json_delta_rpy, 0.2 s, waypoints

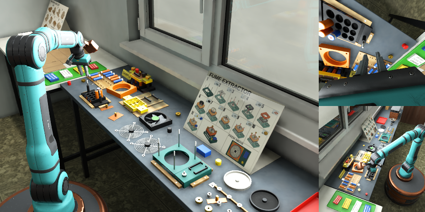R 324 597 124, 15 20 -97, -84 55 -2, 23. Base. Camera 180 -1197 894, 27 83 -49, 95 -32 -2

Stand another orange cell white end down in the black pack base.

{"arm": {"position": {"x": 3.4, "y": 30.2, "z": -5.1}, "rotation": {"roll": -11.7, "pitch": 8.3, "yaw": 25.1}}, "base": {"forward": -0.1, "left": 0.1, "turn_left": 0.0}}
